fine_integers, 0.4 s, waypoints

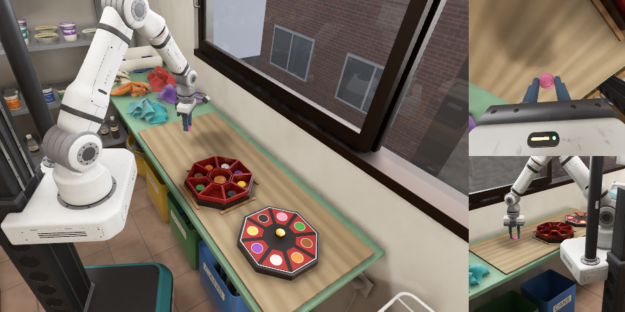R 349 413 918, 0 0 -100, -30 -95 0, 31. Base. Camera 397 -691 1601, 12 79 -61, 99 -10 6
34932,41262,91829,-31025,4824,33,3137,0,0,0

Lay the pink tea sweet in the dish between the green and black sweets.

38829,27355,91886,-31067,4830,1,3019,2,0,0
